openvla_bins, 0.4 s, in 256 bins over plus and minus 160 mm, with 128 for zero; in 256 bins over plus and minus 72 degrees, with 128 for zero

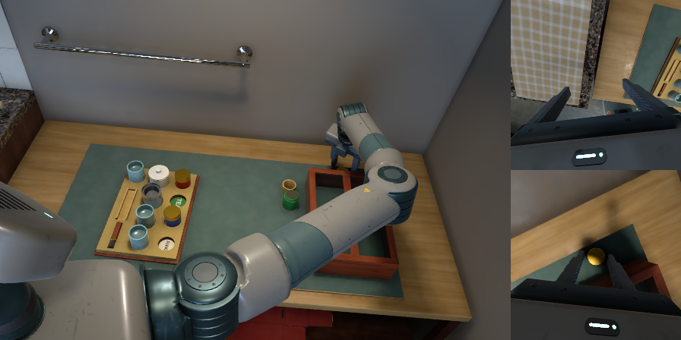R 283 -10 1368, 8 51 85, 80 48 -37, 58. L -731 -63 989, -8 68 73, 96 -14 24, 128. Base. Camera 1015, 8 -68 -73

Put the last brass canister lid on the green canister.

127 135 135 128 128 128 115 128 128 128 128 128 128 255 128 128 128
